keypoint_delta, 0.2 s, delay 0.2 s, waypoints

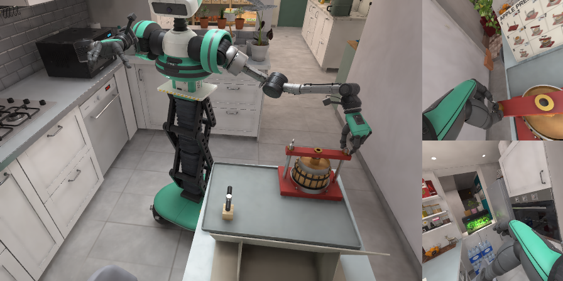R -349 310 880, 34 44 -84, -81 -32 -49, 96, tips 15 -12 123, 21 106 124, 4 106 125, -13 107 122, -28 104 102. L 523 605 771, 0 100 1, -25 -1 97, 11, tips 22 -29 125, 15 -67 125, 6 -45 63, -10 -43 56, -22 -41 51. Base. Camera 826, 0 59 81, 100 0 0

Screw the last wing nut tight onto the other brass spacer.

R500500500t500500500 L499482501496500518506500480t489515498i500491501m500501510r500502508l501502506 B500500500
